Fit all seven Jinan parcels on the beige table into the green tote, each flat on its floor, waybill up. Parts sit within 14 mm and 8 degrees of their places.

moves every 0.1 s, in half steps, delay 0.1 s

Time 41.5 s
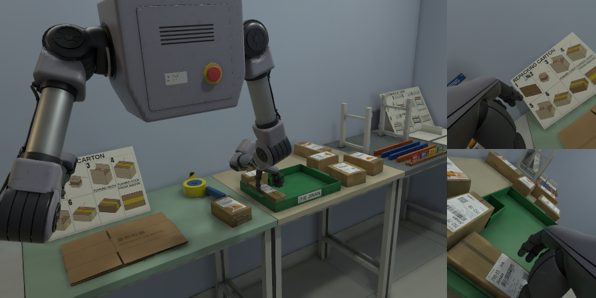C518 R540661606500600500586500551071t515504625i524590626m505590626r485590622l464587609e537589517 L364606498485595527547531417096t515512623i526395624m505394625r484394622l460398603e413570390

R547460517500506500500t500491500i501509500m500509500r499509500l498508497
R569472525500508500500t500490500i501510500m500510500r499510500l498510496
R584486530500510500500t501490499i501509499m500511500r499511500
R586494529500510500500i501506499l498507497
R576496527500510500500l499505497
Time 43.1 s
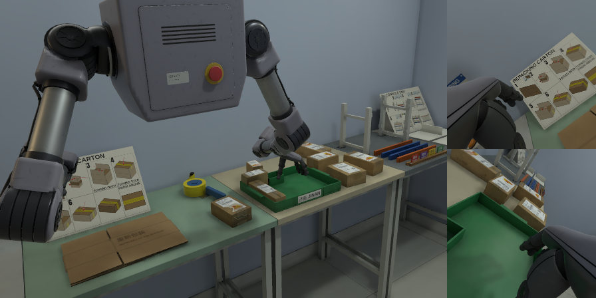C518 R568654616500600500592500540096t515488623i526604625m505606626r484607622l461599605e555581528 L365606498484595527547531417096t515512623i526395624m505394625r484394622l460398603e415570391

B496451500
B495444500
B494437500
B494432500
B494430501
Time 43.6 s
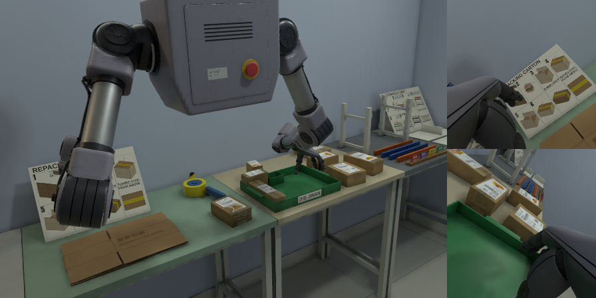C518 R591654627500600500592500540096t515488623i526604625m505606626r484607622l461599605e578581538 L389606509485595527547531417096t515512623i526395624m505394625r484394622l460398603e438570401

B494430501
B494432500
B495438500
B496442500
B496451500
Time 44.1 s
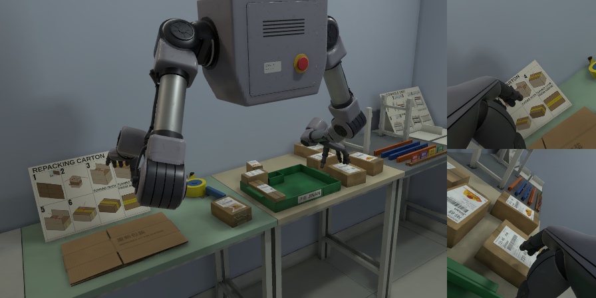C518 R624654642500600500591500540096t515488623i526604625m505606626r484607622l461599605e610581553 L421606524485595527547531417096t515512623i526395624m505394625r484394622l460398603e471570416

B496459500
B497470500
B499482500
hold
hold
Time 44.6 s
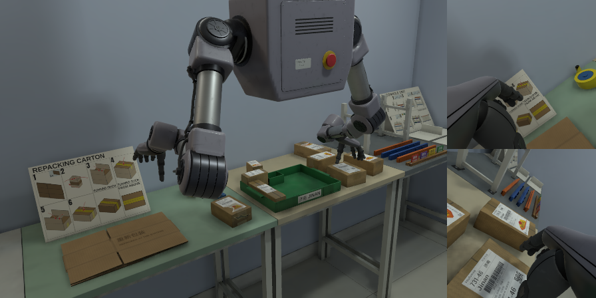C518 R642654650500600500591500540096t515488623i526604625m505606626r484607622l461599605e627581562 L439606533485595527547531417096t515512623i526395624m505394625r484394622l460398603e488570424

hold
hold
hold
hold
hold
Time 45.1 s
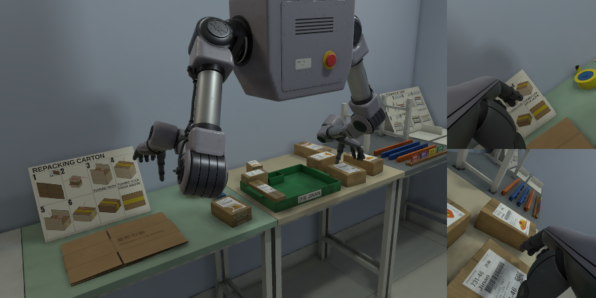C518 R641654650500600500591500540096t515488623i526604625m505606626r484607622l461599605e627581562 L438606532485595527547531417096t515512623i526395624m505394625r484394622l460398603e488570424

Rt500499500i500504499
Rt500492497i501512495m500506497r500502498l499504498
Rt500483491i502518490m500515490r499508495l499506497
Rt500479487i502520485m500522484r498517489l497514491
Rt500484488i502516486m500520484r498519487l496519483
Rt500491492i501511489r498517486l496519481
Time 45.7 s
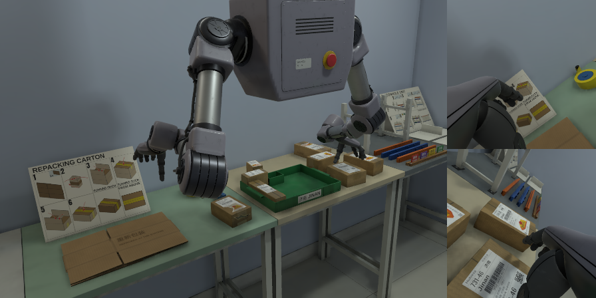C518 R641654650500600500591500540096t515471615i528622616m505621616r483615616l460605601e627581562 L438606533485595527547531417096t515512623i526395624m505394625r484394622l460398603e488570424

Ri501506493m500505495l497513486
Rt500498498m500502498r499505494
Ri500498501m500500501r500499500l500501498
Rt500503502i499494505m500496504r501495504l501495506
R500502500t500504503m500494505r500496504l501496505
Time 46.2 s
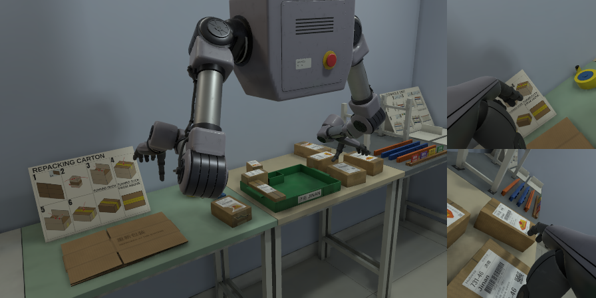C518 R641654650500600500591500540096t515463607i529632605m505633606r481632602l455624584e627581562 L438606533485595527547531417096t515512623i526395624m505394625r484394622l460398603e488570424

R500504500t500505504i499495505m500494505r500497504
R502506499t500505504i499496504m500495505r500497504l501498503
R502512499t500503502i500498501m500499500r500496504
R502520499t499514507i500493503m500496501
R499530498t500501500i500499501m500498501
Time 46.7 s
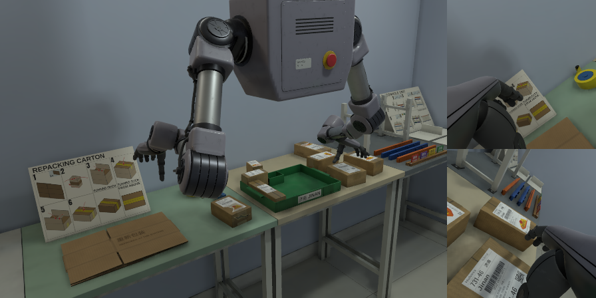C518 R641655650500600500591500540096t515469612i528624612m505626613r482625609l457618591e627582562 L438606533485595527547531417096t515512623i526395624m505394625r484394622l460398603e488570424

R499540498t500505503i500498502
R499546498t500510505i500495502m500497501
R500540500t500496498i500501499m500500501
R500530500m500501500
R500518500
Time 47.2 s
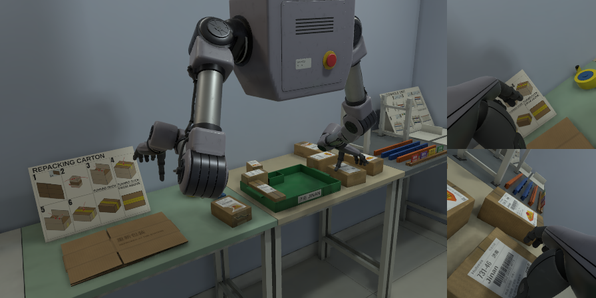C518 R641665650500600500591500541096t515479617i527619614m505622614r482624610l457617592e620583565 L438606533484595527547531417096t515512623i526395624m505394625r484394622l460398603e488570424

hold
R500502500
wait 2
Rt500501503i500500501m500498502r500497502l501497502
Rt500505504i500497503m500495504r501494504l501495505
Rt500505504i499496504m500495504l501495504
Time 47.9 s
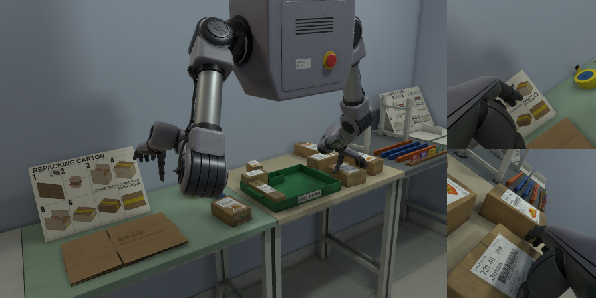C518 R641667650500600500591500540096t515470613i528623613m505623614r482623611l457615593e619584566 L438606533485595527547531417096t515512623i526395624m505394625r484394622l460398603e488570424

Rt500504502i499494504m500495504r501495504l501495503
Ri499494504m500495503r500496503l501495503
Ri499494504m500494503r501495503l501496503
Rt500501500i499495503m500494503r501494503l501496503
Rt500503500i499494503m500495503r501495503l501496503
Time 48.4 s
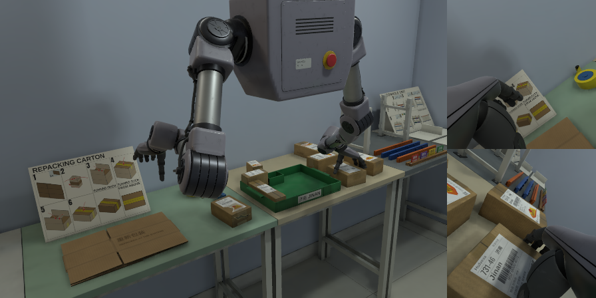C518 R641667650500600500591500540096t515476618i527615619m505615620r483615617l459607600e619584566 L438606533485595527547531417096t515512623i526395624m505394625r484394622l460398603e488570424

Rt500504501i500499500m500496503r500496503l501496503
Rt500505502m500496503r500496503l501497502
Rt500505503m500499500r500498501l501497502
Rt500508503i500495502m500497500r500496501l500499500
Rt500524506i499487505m500491501r500493502l500501500
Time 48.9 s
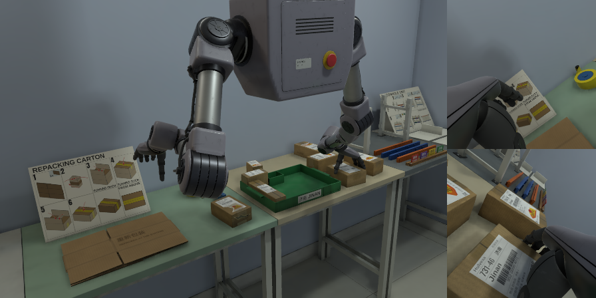C518 R641667650500600500591500540096t515480619i527613620m505611624r483610620l460601604e619583566 L439606533485595527547531417096t515512623i526395624m505394625r484394622l460398603e488570424

Rt500540505i499478506m500486502r501491502
Rt501542504i499477506m500484502
R502496499i499477505r501490502
R503484500i499477505
R503460500i499477505m500483502r501490503
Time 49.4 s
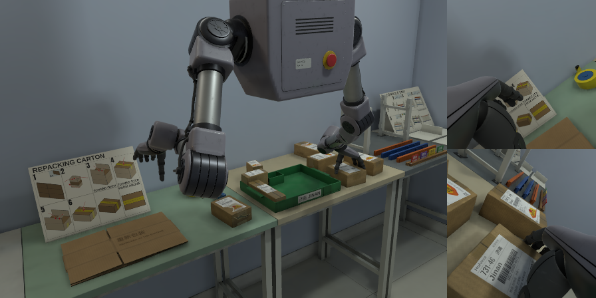C518 R641667650499600500591501541096t515484621i527612621m505611623r483611620l460602603e619583565 L438606533485595527547531417096t515512623i526395624m505394625r484394622l460398603e488570424

R503432503t500539503i499477506
R501406504
R496396501500498500500i499475506
R486404499500490500500
R472426495500482500500t499537502i498474506m500481502r501488503
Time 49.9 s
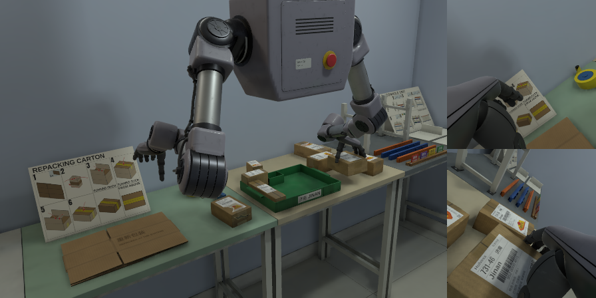C518 R641650650500600500591500541096t516485622i527613620m505612623r483612619l460602603e630580560 L438606532485595527547531417096t515512623i526395624m505394625r484394622l460398603e488570424

R454456490500474500500
R441476487498466501500
R435492483498462501500
R432494485500460500500
R429498482500460500500t498536502i499475506
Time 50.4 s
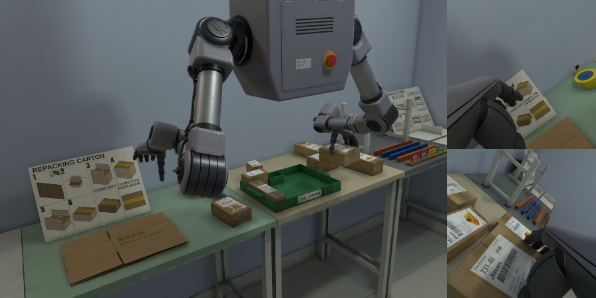C518 R629639647500600500579500561096t516485622i527613620m505612623r483612619l460602603e635579554 L438606532485595527547531417096t515512623i526395624m505394625r484394622l460398603e488570424

R430498484501460502500
R432498483501460502500i499474506m500480502r501487503
R433496484500460500500
R430498484498460501500
R430498484498460501500t498535502i499474506r501488503
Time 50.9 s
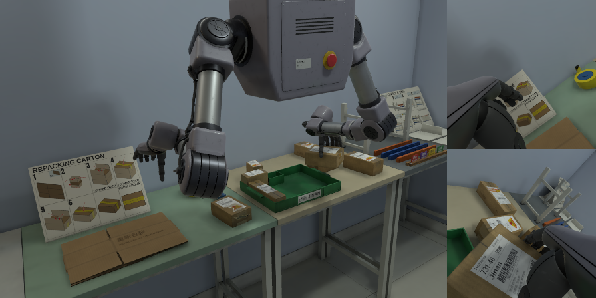C518 R611639642501600500552500586096t515485622i527613620m505612623r483612619l460602603e629584545 L438606532484595527547531417096t515512623i526395624m505394625r484394622l460398603e488570424

R432498483501460502500
R429496482501460502500
R430496484501460502500
R429496485498460501500t498534502i499474506r501487504
R430498484498460501500
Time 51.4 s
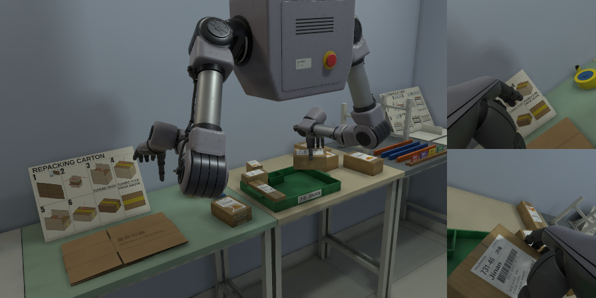C518 R593639638500600500518500598096t515485622i527613620m505612623r483612619l460602603e621588538 L438606532484595527547531417096t515512623i526395624m505394625r484394622l460398603e488570424

R430498484500460503500
R433498484501460502500
R432496483501460502500t498533502i499474506r501486504
R432496483500460500500
R433496484498460501500
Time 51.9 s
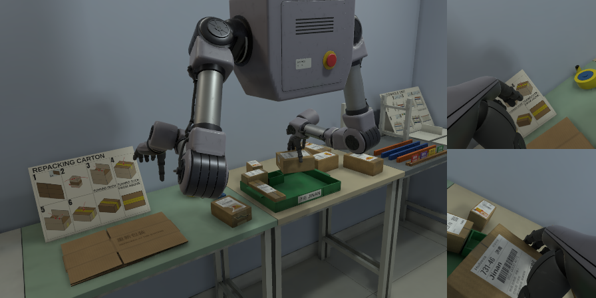C518 R575640633500600500481500598096t515485622i527613620m505612623r483612619l460602603e611591534 L438606532484595527547531417096t515512623i526395624m505394625r484394622l460398603e488570424

R439496487498464501500
R447498488500470500500t497532502i498474506r502485504
R464498492500480500500
R476498494500488503500
hold
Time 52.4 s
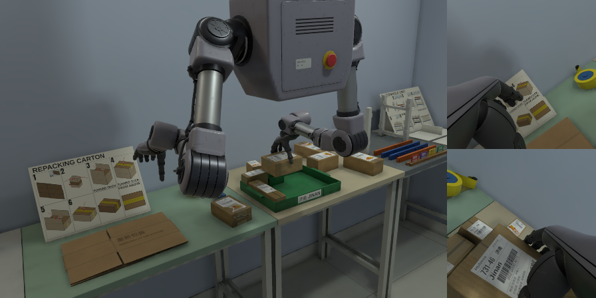C518 R560640629501600500454500589096t515485622i527613620m505612623r483612619l460602603e601592533 L438606532484595527547531417096t515512623i526395624m505394625r484394622l460398603e488570424

R497496500500498500500
R500498500500500500500
hold
hold
hold
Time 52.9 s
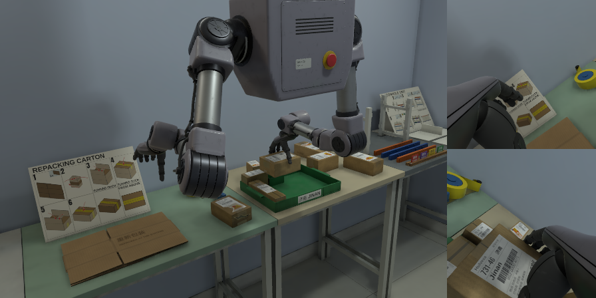C518 R559640629500600500452500588096t515485622i527613620m505612623r483612619l460602603e601592533 L438606532485595527547531417096t515512623i526395624m505394625r484394622l460398603e488570424

Rt498532502i498473506m500479502r502484504
R500498500497500500500
hold
R500504500
R500512500498500501500
R500524497
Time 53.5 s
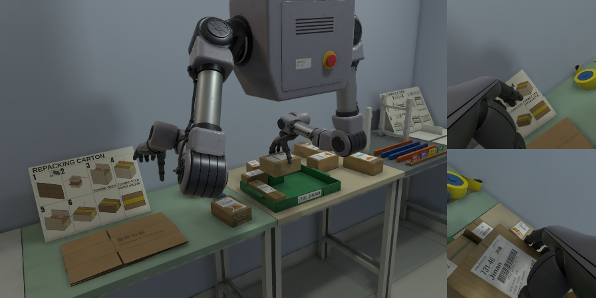C518 R559640629500600499452501588096t515485622i527613620m505612623r483612619l460602603e601592534 L438606532485595527547531417096t515512623i526395624m505394625r484394622l460398603e488570424

R500530500
R500538500
R500542500
R500542500
R500542500
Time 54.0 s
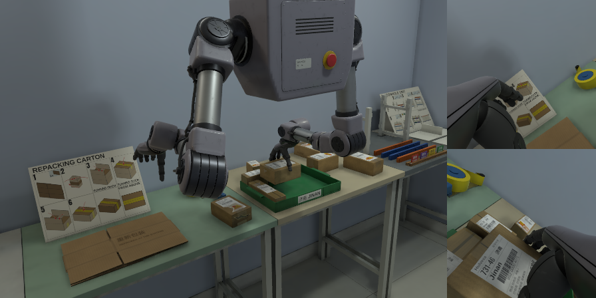C518 R559649629500600498452502588096t515485622i527613620m505612623r483612619l460602603e600592534 L438606532484595527547531417096t515512623i526395624m505394625r484394622l460398603e488570424

R498546501
R498546501t499532503i498474506m500479503
R496540501
R496532501
R494522502
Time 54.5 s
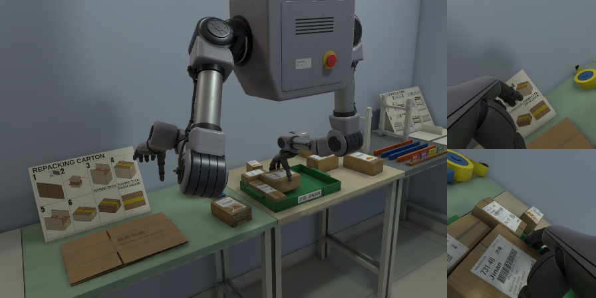C518 R559661629500600498452502588096t515485621i527612620m505612623r483612619l460602603e598593535 L438606532484595527547531417096t515512623i526395624m505394625r484394622l460398603e488570424

R494514502
R495508504
R497504503
hold
hold
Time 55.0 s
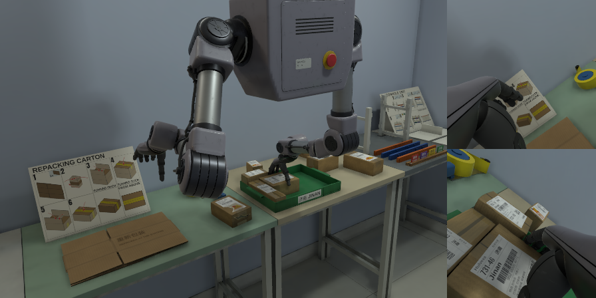C518 R558666629500600498452502588096t515484621i527612620m505611624r483611620l460602603e596593537 L438606532484595527547531417096t515512623i526395624m505394625r484394622l460398603e488570424

R500502500500500500500t499525504i499481505m500485502r501490503
Rt499508502i500494502m500495501r500496501
Rt500500499i500501500m500501500r500501500
Rt500500499l500501499
Rt500500499i500500499m500501499r500501499
Rt500499500i500500499l500502499
Rt500497499i500502498m500503498r500503498l499504498
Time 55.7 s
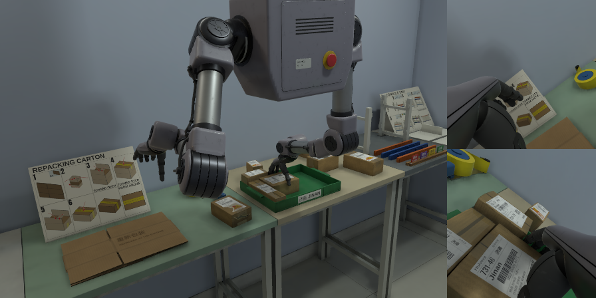C518 R558666629500600498452501588096t515482620i527614619m505613623r483613619l460602603e596593537 L438606533485595527547531417096t515512623i526395624m505394625r484394622l460398603e488570424

Rt500492497i501507495m500507495r499507495l498508494
Rt500492497i501508495m500506495
Rt500495498i501505497l499504497
Rt500499499i500501500r500501499l499504497
Ri500498501
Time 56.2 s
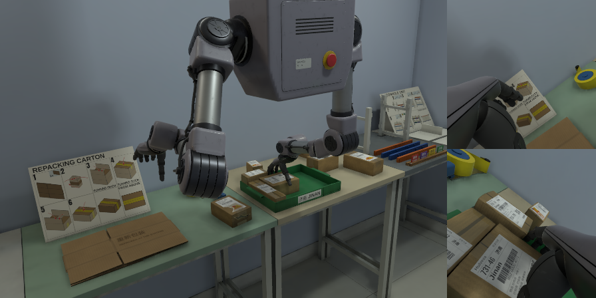C518 R558666629500600498452502588096t515475617i528622614m505620617r483620614l459609599e596593537 L438606533485595527547531417096t515512623i526395624m505394625r484394622l460398603e488570424

Ri500497502l499504497
Ri500497502m500499500
hold
R500498500
R500492500
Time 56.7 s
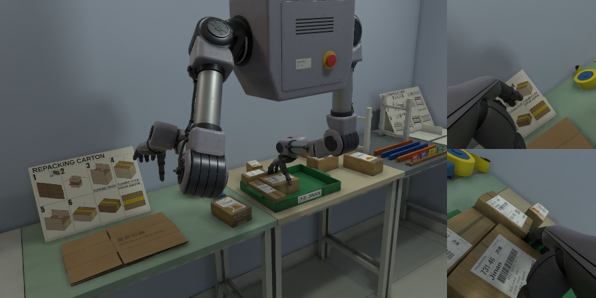C518 R558666629500600498452502588096t515474617i527618616m505619617r482620614l458613595e596593537 L438606533485595527547531417096t515512623i526395624m505394625r484394622l460398603e488570424

R500484500
R500464500
R501444502
R505436506500506500500
R512438511500514500500t500502501i500499501m500499501r500498502l500498501
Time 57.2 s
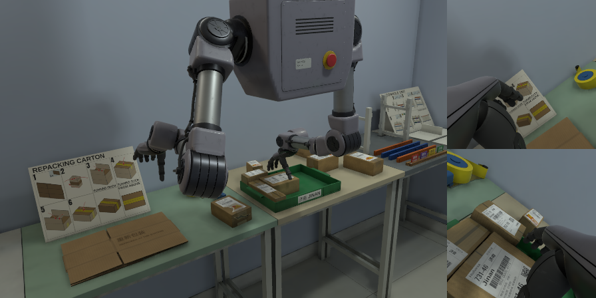C518 R558657629500600498452502588096t515474617i527618616m505619617r482620614l458613595e597593535 L438606533485595527547531417096t515512623i526395624m505394625r484394622l460398603e488570424

R519454518500522500500t500506502i499495503m500495503r501494504l501495504
R527472525499530498500t500509504i499492505m500492505r501491506l502493505
R531488529499536498500t500511505i499490506m500490506r501493504l502493505
R532498531502538499500t500505502i500498501m500501500l500499501
R535502531502538499500t500513503i500495501m500499499r500498501l500501499
